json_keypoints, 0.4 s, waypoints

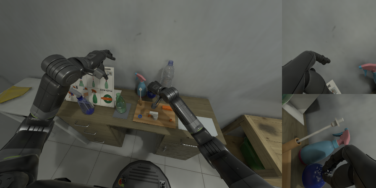R 605 -8 108, 54 0 -84, 54 77 35, 3, tips 15 36 124, 23 52 126, 6 56 126, -10 43 56, -22 42 51. L 507 225 352, 56 -10 -82, -81 14 -57, 96, tips 15 10 124, 23 -99 126, 7 -104 126, -10 -40 66, -21 -39 59. Base. Head 7 44. Camera 103 11 610, 68 9 -73, 12 -99 -1
{"right": {"points": [540.4, -8.0, 208.5, 599.2, -16.7, 103.7, 611.7, 1.0, 111.7], "thumb": [15.2, 35.8, 124.0], "index": [23.4, 52.0, 125.5], "middle": [6.2, 56.0, 125.6], "ring": [-10.4, 43.0, 55.6], "little": [-22.1, 42.2, 51.0]}, "left": {"points": [439.5, 236.9, 450.6, 460.0, 233.3, 319.0, 553.7, 216.6, 385.1], "thumb": [14.7, 9.5, 123.8], "index": [23.5, -99.1, 126.4], "middle": [6.6, -103.6, 125.5], "ring": [-9.9, -40.0, 65.9], "little": [-21.4, -38.7, 59.3]}, "base": [0.0, 0.0, 0.000], "head": [0.121, 0.762]}

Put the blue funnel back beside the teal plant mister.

{"right": {"points": [573.9, -5.2, 185.9, 626.4, -13.8, 77.9, 637.7, 1.5, 84.0], "thumb": [15.0, 48.5, 119.5], "index": [22.4, 48.5, 124.3], "middle": [5.7, 47.2, 121.7], "ring": [-10.6, 43.3, 55.4], "little": [-21.7, 42.2, 50.9]}, "left": {"points": [439.4, 237.0, 450.6, 459.9, 233.3, 318.9, 553.7, 216.6, 385.1], "thumb": [14.8, 9.7, 124.4], "index": [23.8, -102.7, 125.7], "middle": [6.6, -103.2, 125.4], "ring": [-10.0, -39.9, 65.6], "little": [-21.1, -38.7, 58.9]}}
